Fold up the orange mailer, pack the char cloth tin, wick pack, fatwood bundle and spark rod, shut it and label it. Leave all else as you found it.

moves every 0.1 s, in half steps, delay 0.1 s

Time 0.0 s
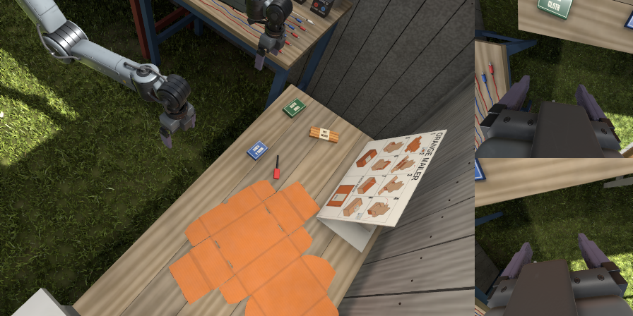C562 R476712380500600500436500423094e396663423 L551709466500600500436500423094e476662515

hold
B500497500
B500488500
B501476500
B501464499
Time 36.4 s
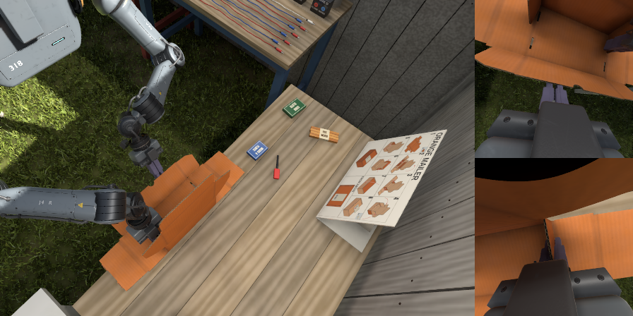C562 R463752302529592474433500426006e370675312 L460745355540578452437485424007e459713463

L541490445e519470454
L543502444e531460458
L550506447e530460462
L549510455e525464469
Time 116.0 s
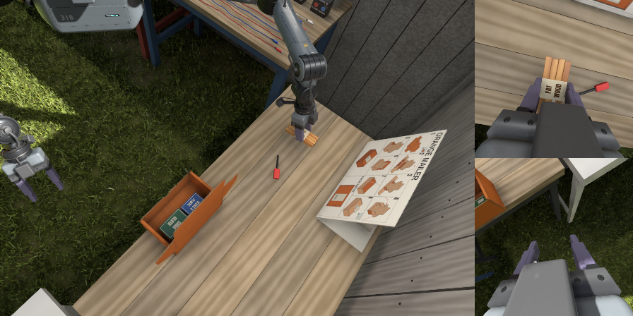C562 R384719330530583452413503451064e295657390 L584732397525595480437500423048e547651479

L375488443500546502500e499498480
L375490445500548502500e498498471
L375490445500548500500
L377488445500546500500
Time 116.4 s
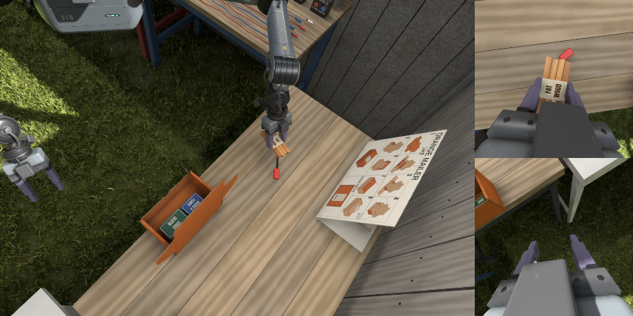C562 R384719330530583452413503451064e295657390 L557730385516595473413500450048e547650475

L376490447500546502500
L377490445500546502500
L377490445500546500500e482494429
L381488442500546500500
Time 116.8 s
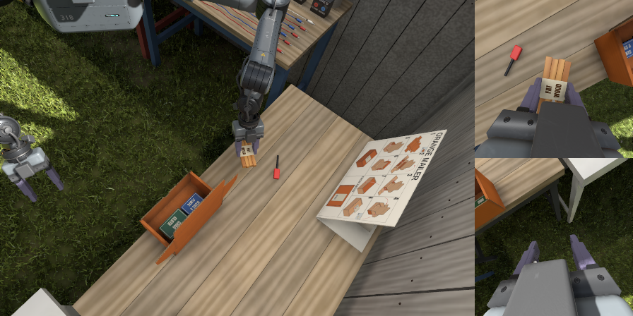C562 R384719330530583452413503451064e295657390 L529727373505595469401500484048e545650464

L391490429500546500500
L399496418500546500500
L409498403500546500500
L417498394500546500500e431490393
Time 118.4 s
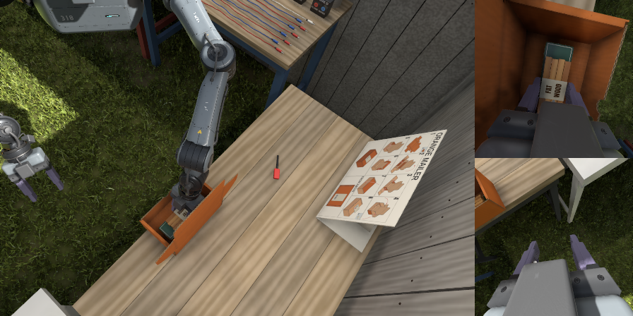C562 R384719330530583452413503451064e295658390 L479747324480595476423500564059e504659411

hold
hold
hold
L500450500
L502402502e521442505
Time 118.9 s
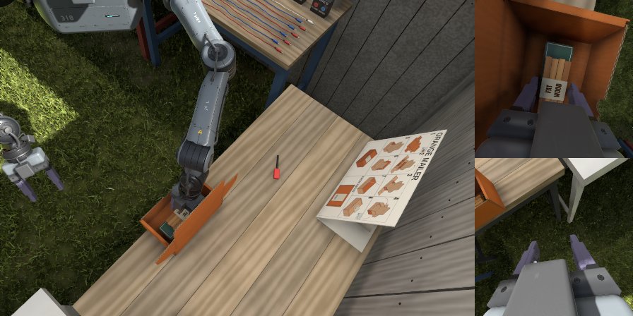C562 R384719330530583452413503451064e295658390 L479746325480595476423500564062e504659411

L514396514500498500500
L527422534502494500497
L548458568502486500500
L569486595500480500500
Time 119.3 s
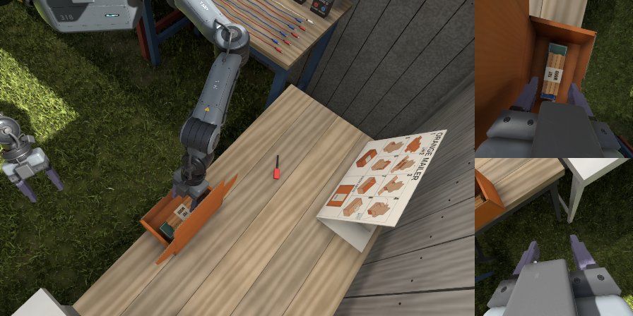C562 R384719329530583452413503451064e295657390 L484726330481595475421500561062e513649416

L577502607500480500500
L577502605502480500496e580498601
L579500595502480502500
L586500586502480502500
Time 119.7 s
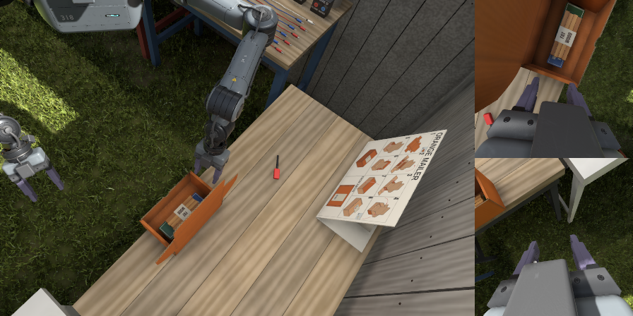C562 R384720330530583452413503451064e295657390 L501725353486595472412501547057e533649437

L600502572502480500500
L612502551500480500500
L619504530500478500500
L623510516500478500496e511496534
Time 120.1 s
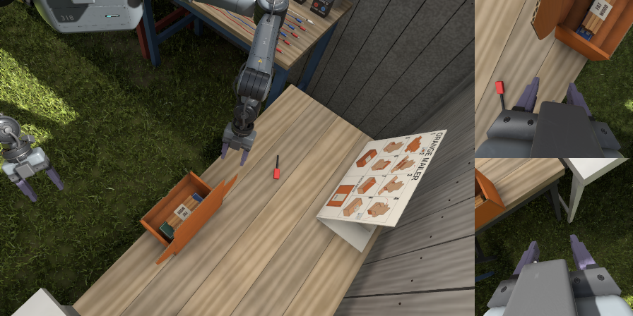C562 R384719330530583452413503451064e295658390 L524726367490595470405500532057e543649457

L625520503500480500500
L625526490500480500495
L623532486500480500500
L614530483500480498500
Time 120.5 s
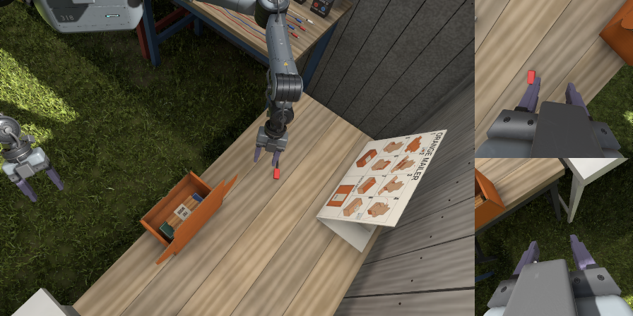C562 R384720330530583452413503451064e295658390 L548730368494595470402499519052e544650460

L569518488
L521506495
hold
hold
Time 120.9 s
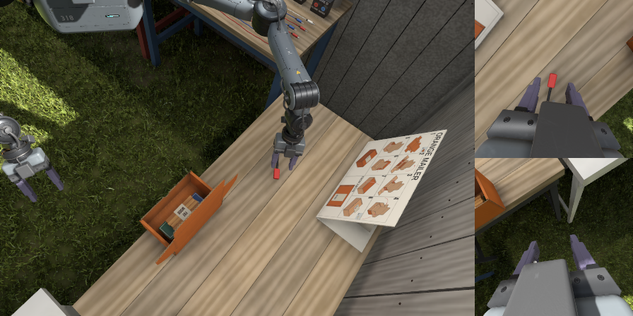C562 R384719330530583452413503451064e295658390 L564734365497595469401500510052e542652454

hold
hold
L500500498
hold
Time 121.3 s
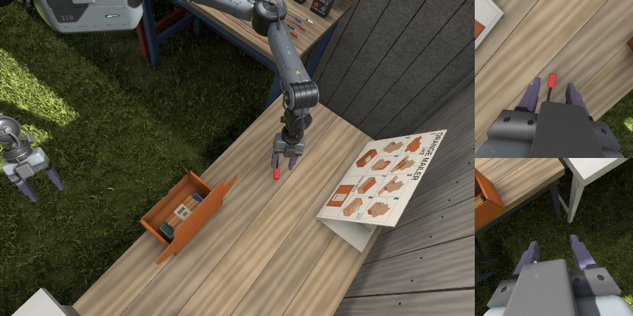C562 R384719330530583452413503451064e295658390 L564734365497595469401500510052e542652455

hold
hold
L500546500500498500496
L500588500
L498588502e490530484
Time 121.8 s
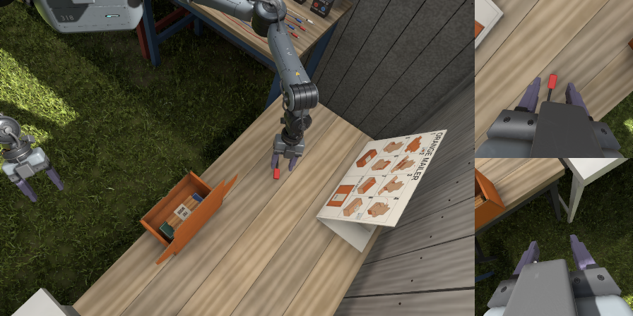C562 R384719330530583452413503451064e295657390 L564735365497595469401500510052e541653454

L500566500
L502536500
hold
hold
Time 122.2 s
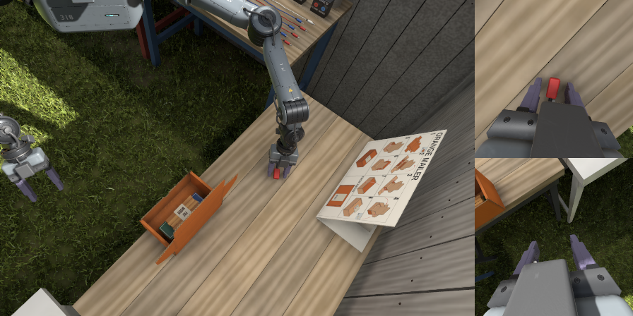C562 R384719330530583452413503451064e295657390 L564753365497595469400500509048e539659451

L500500500500500500460
L500500500500500500460
L500500500500500500466
hold
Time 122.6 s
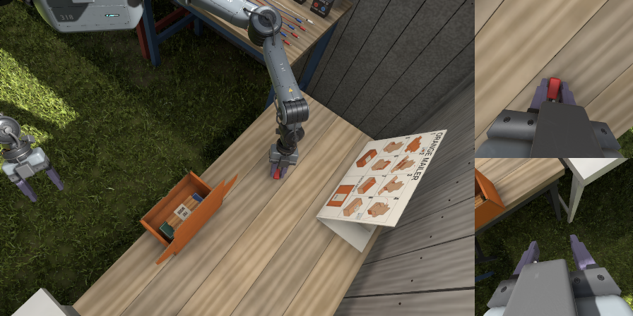C562 R384719330530583452413503451064e295657390 L564753365497595469400500509022e540659451

hold
hold
L500452500
L492406501500502500500
L465402505500506500500
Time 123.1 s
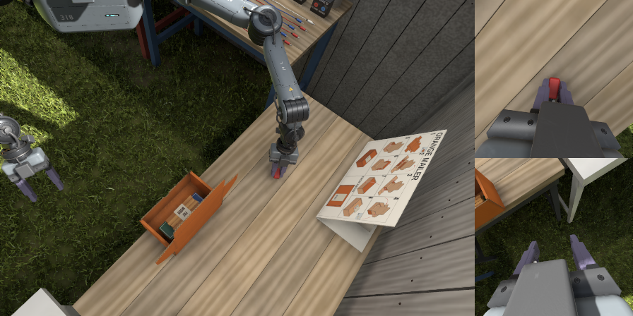C562 R384719330530583452413503451064e295657390 L564752366497595470400500509021e540657452

L428422509500512500500
L390444516502516500500
L367458521502518502500e509480532
L360468513500520502500
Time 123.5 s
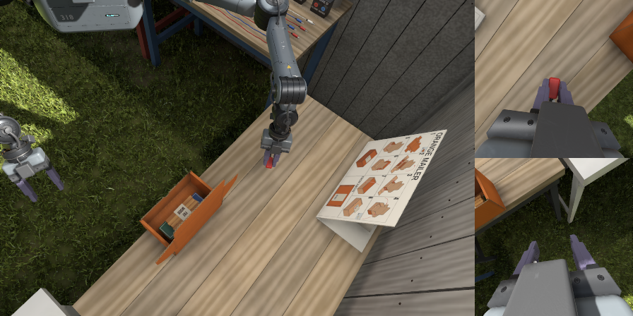C562 R384719330530583452413503451064e295657390 L549731368495595470402501517021e544651460

L360478503500522502500
L367490480502522500500
L379496458502520500500
L393498431500520502500e467496410
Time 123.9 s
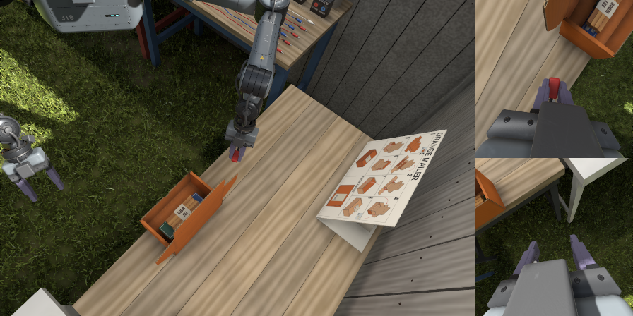C562 R384720330530583452413503451064e295657390 L519726368491595471405501533021e543649458

L408500413500522502500
L416500400500522500500
L417498394498520500500
L417498391498520500500
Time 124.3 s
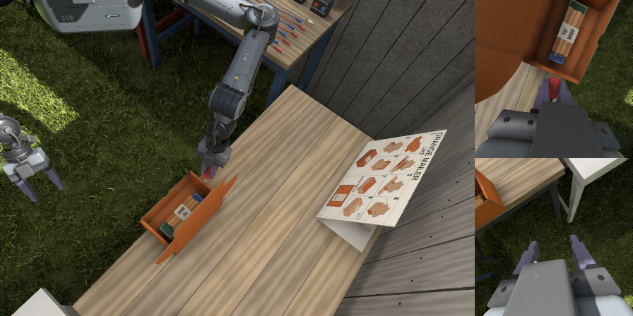C562 R384719330530583452413503451064e295658390 L498726349485595473412500548021e532649436

L419500393500520500500
L424508398500518500500
L434522411498516500500
L461556448498510498500
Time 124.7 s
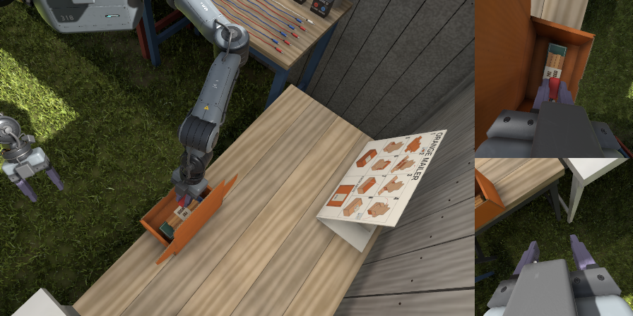C562 R384719329529583452413503451064e295658390 L480726325481595476420499560021e509649413

L490584484e460538482
L504578501e486534498
L506552501498500500514
L504524499
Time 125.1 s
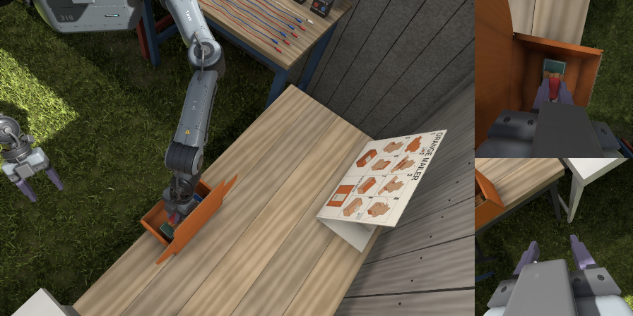C562 R384719330530583452413503451064e295657390 L474741319480595477423500564021e496656406

L502508500
hold
hold
hold
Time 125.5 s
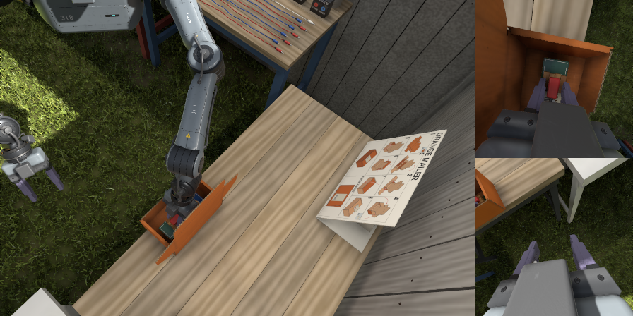C562 R384719330530583452413503451064e295657390 L475744319481595476423501564035e496657407

hold
hold
L500444500
L499396504500496502512
L497406522495484503500
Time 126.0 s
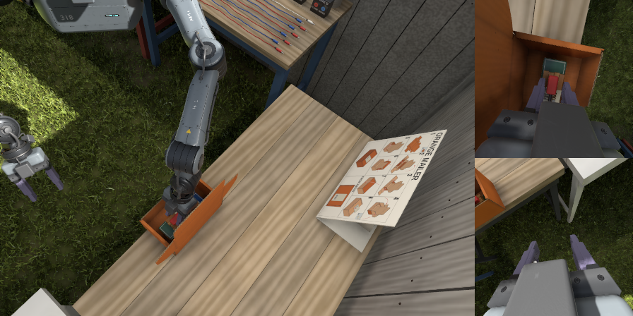C562 R384720330529583452413503451064e295657390 L474735319480595475423500564035e497655407

L493444547493472503500
L489458561491468505529
L485462571489460506500e579528564
L484466579485450508500e571534565
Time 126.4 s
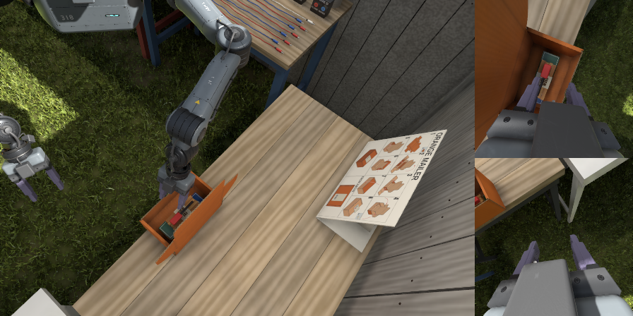C562 R384720330530583452413503451064e295657390 L473722329484593466411502546062e514650417

L486470583485448508500e560516560
L489482557489468506500
L495494519
hold
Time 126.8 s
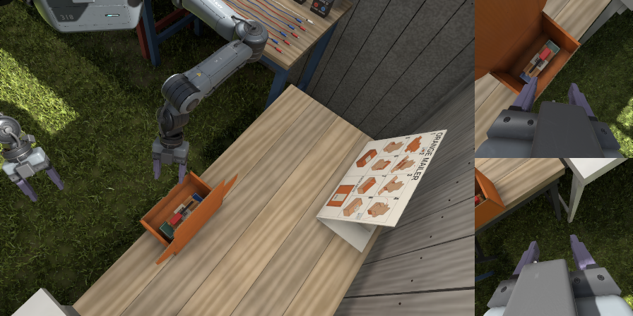C562 R384720330530583452413503451064e295657390 L470717344492588453401500517064e526655429

L498500498502500500500
hold
hold
hold
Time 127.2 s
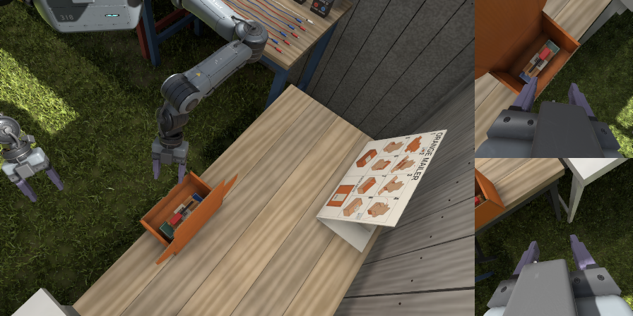C562 R384719330530583452413503451064e295657390 L470717343492588454401500517064e526655428

hold
B501498502
B503493510
L498500498 B505486522
B508478534
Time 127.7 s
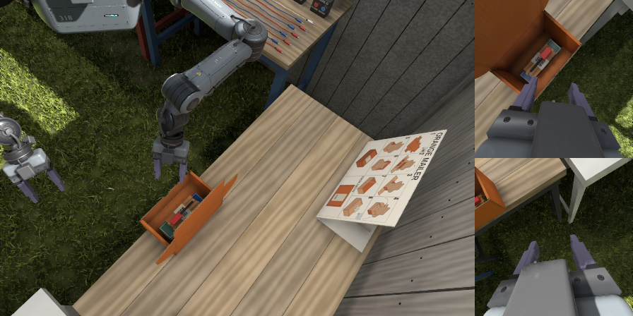C562 R386720328531583453414503449064e295657388 L471717344493588454401500515064e526655429

B511471545
B514466554
B516461562
B518457567
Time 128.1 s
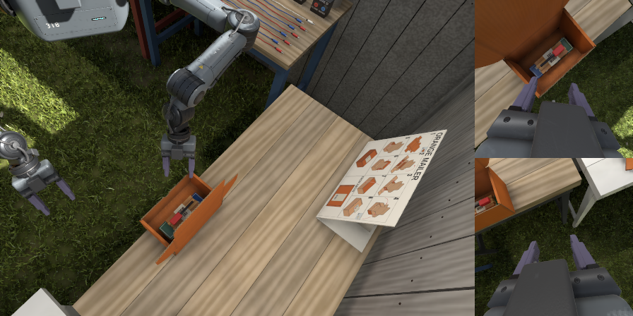C562 R396720320537583458422503437064e297657367 L479717348500588453400500500064e521655439

B520455572
B520453575
B520453575
B520454573
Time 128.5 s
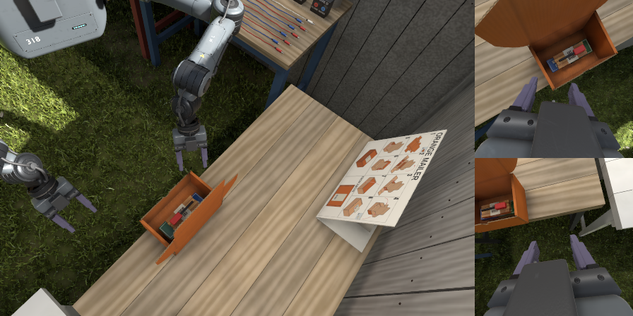C562 R415719310546583468439503421064e308657335 L489717355511588454403500478064e510655454

B519457569
B517460564
B515465556
B512470547
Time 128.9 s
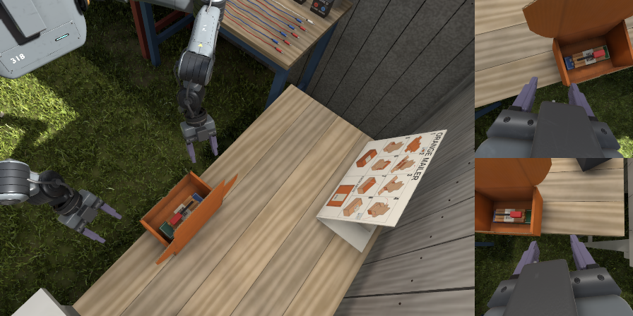C562 R434719304551583478456503410064e325657306 L497717364520588457409500458064e496655466

B509476537
B506484526
B503491515
hold
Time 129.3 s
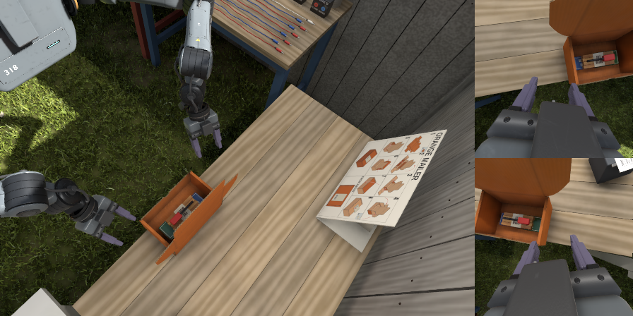C562 R444719303553583483466503406064e337657291 L500717370524588459414500449064e487655471

hold
hold
hold
hold
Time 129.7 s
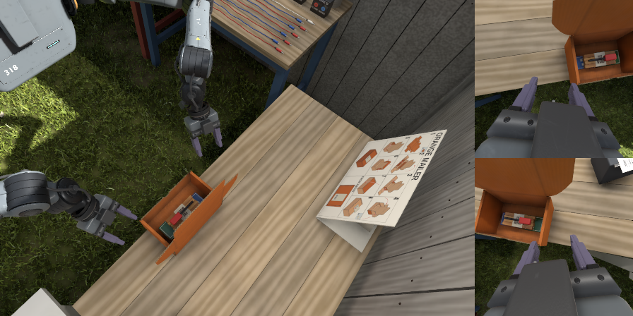C562 R444719304554583483466503406064e337657291 L500717370524588460414500448064e487655471

R515480468499476492500 L524470473504526503500
R528458437497452481500 L548438447505550505500
R534448418495446477500 L559424432505556505500
R531450426495448477500 L552434437506554503500e487432411
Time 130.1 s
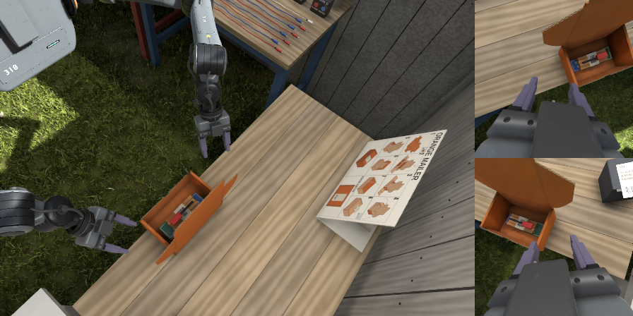C562 R448714295563578496489504401064e332657290 L507708363512590458404499471064e487651466

R517470456496468485500 L532460464504534503500e488444444
R504490486497490493500 L513484492
R499502504500498498500
R498502502
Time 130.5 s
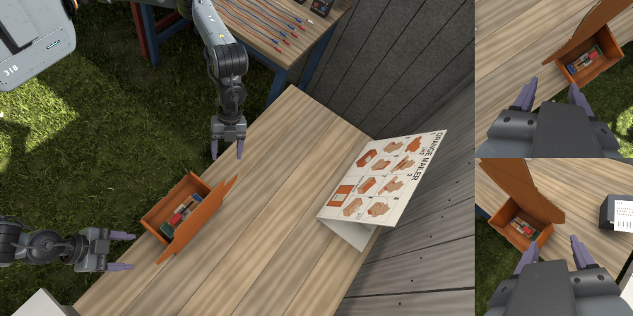C562 R452708287569572507509501400064e330656290 L513701356501591459400498491064e485641453

hold
hold
hold
R502502502 L498502502
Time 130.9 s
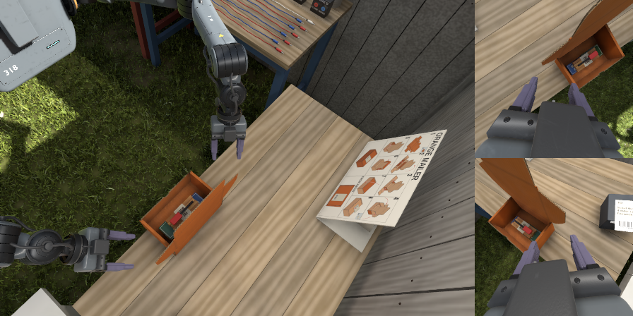C562 R452708287569572508509502400064e329656290 L513701356502591458400498491064e485641453

R504502501 L498500502
L500500502
hold
hold
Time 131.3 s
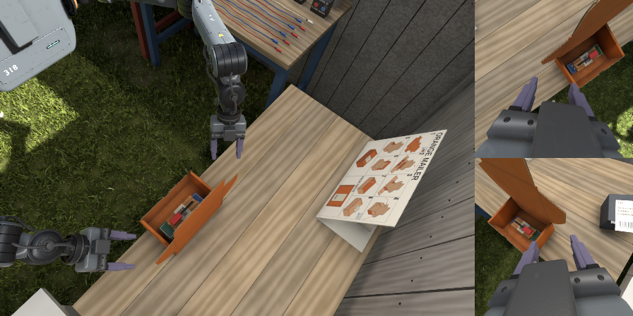C562 R452709287569572508509502400064e330656290 L513701357502591458400498491064e485641453

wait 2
Re502522502
Re505540505
Re505544507
Re509540507
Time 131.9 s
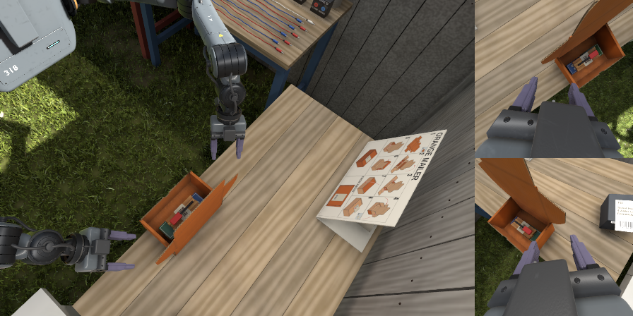C562 R452709287569572508509502400064e330661290 L513701357502591458400498491064e485641453

Re509542509
Re510544512
Re512542512
Re514542514
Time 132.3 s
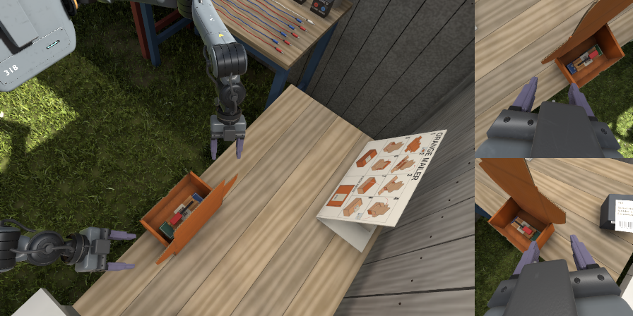C562 R452709287569572508509502400064e332670292 L513701356502591458400498491064e485641453

Re518544517
Re519546519
Re523542520
Re521536519
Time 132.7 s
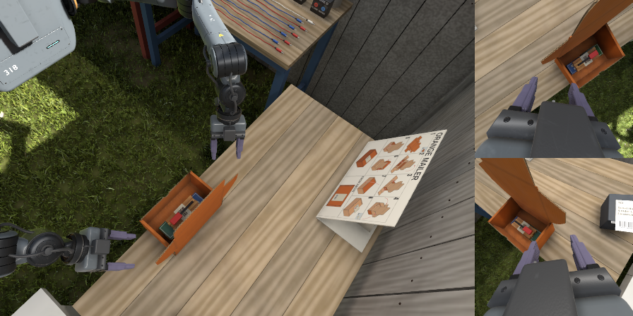C562 R452709287569572508509502400064e335680296 L513701356502591458400498491064e485641453

hold
hold
hold
R535502485500500502500e531478495 L521502467
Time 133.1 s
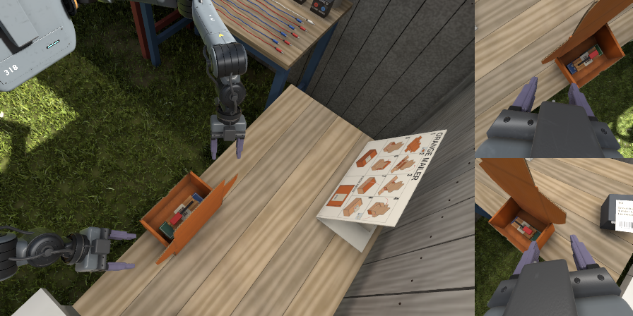C562 R452709287569572508509502400064e338684299 L513701357502591458400498491064e485641453

R567506474e563468497 L537508439
R568514476500502500500 L531522440
R550532493 L514540462
R539546508 L501556478
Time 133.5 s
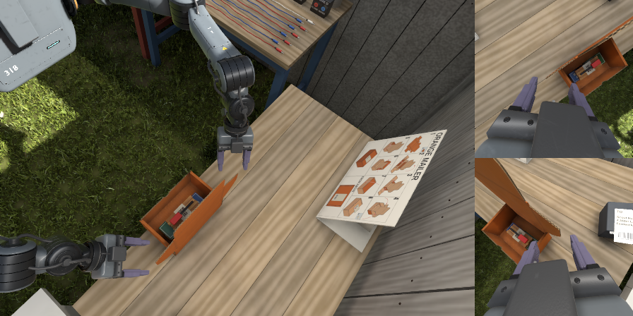C562 R463710283569572508509502400064e348680299 L519703346502591458400498491064e481641440

R535542509500500500481 L499554482500500500481
R517522511 L493532491
R494504515498500500461 L483508504500500498462
R485502522 L476500511
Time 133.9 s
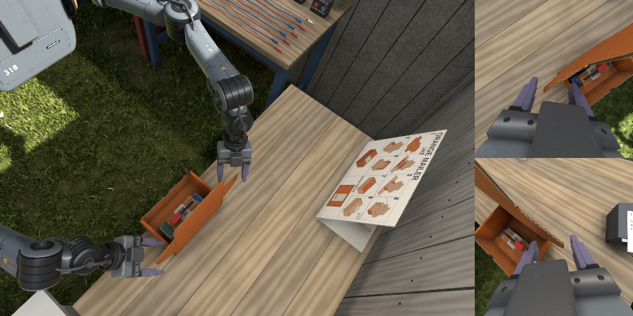C562 R470718285569572508509502400064e354682302 L518713343501591458400497491064e479646434

R486502528500500500460 L472500510500500500460
R490498529500500500460 L471498506500500502460
R493498531502500500461 L468498499500502502462
R500500524 L476502496
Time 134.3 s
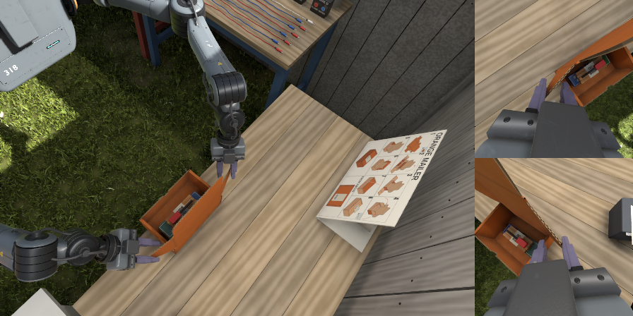C562 R466718289568573506508501400025e349685301 L513713345502591459401498490023e481646441

R502502510500498500500
L496502497
R503502509500502500500 L494502497498496500500
R503504519498520498500 L486504498496478497500
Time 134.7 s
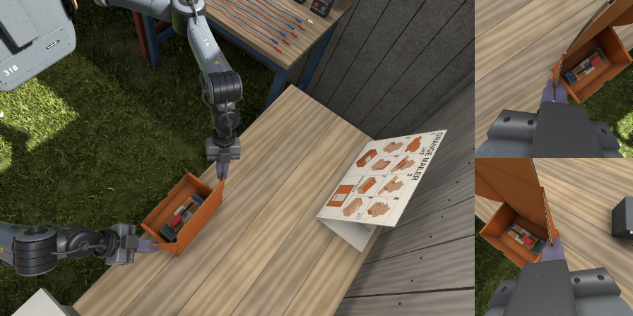C562 R466718291569572506507502400002e348686301 L511713345502591459400498491006e482647442

R502504527495538495500 L476504496495460495500
R499506532495544493500 L472506498493452493500
R501506531495546493500 L472506496493450493500e501508504
R504504529497548491500 L473506492493450495500
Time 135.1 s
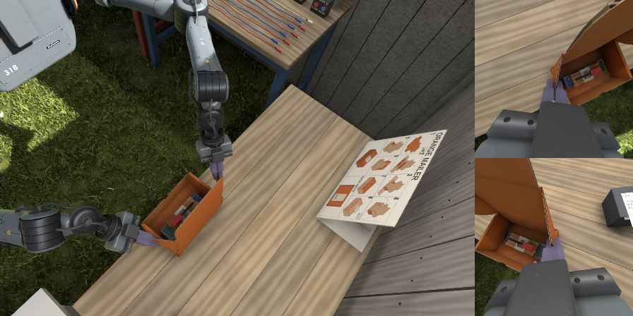C562 R466718295570570489486499401002e344692304 L507713345514590458405500470006e483650447

R506506525497548491500 L475508490491450495500
R506506525496548487500 L475510492487452494500
R506508525494544483500e512496502 L475512494485454492500
R503510523491536480500 L476514496483462489500
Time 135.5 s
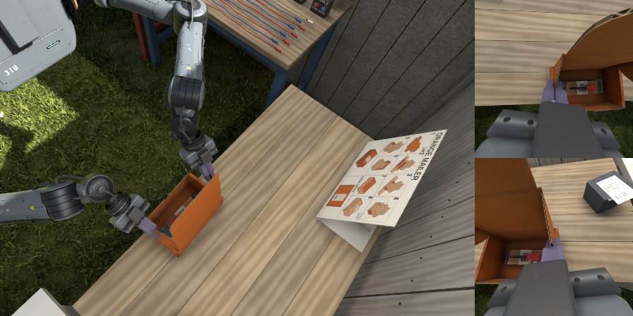C562 R467720301565563457446499416002e347699309 L501715344537585461426501432006e482652444

R501512518489528478500 L478516497480470485500
R500514516487520478500e523434467 L484518502480480483500
R494514511487508482500e528430472 L487520506483492481500
R493516509484500483500e534424477 L488522510485500482500
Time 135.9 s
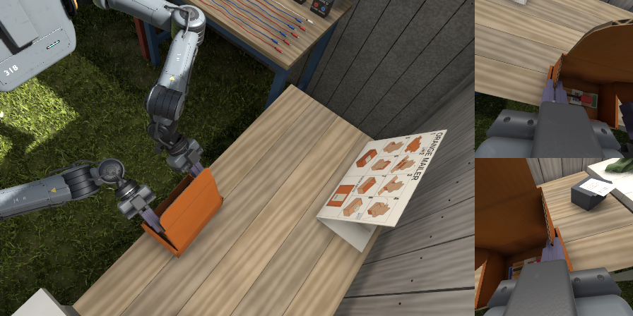C562 R467723305562547437428503431002e351687303 L497717343555574460444497417006e481657441

R491516505483498481500e552422488 L488522510485502480500
R491518505482496483500e562432503 L490522511485504480500
R491520503480494485500e574442519 L492524511485508478500
R490520502478492485500e588456535 L492524511487510476500
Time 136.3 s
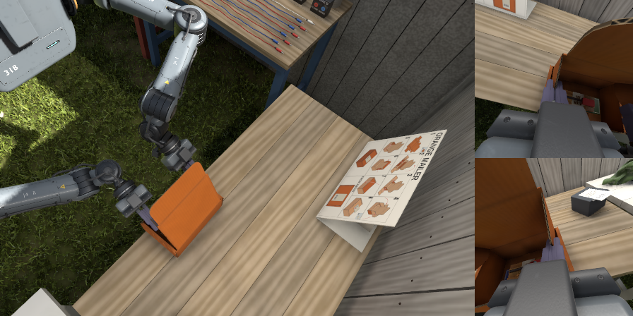C562 R465726307569530434429505429002e362670300 L495721345565559452443495418006e483661447

R492516501480492485500e580476544 L492524513489508478500
R496508501489496492500e550496532 L497516510494504487500
R498502500496500497500 L499508506499502496500
hold
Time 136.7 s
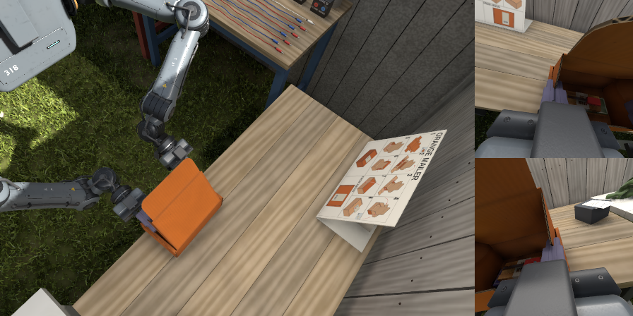C562 R463729307575513435434502425002e377664308 L493725347570544444438498421006e484655449

hold
hold
R500500502e496514499
Re482532495
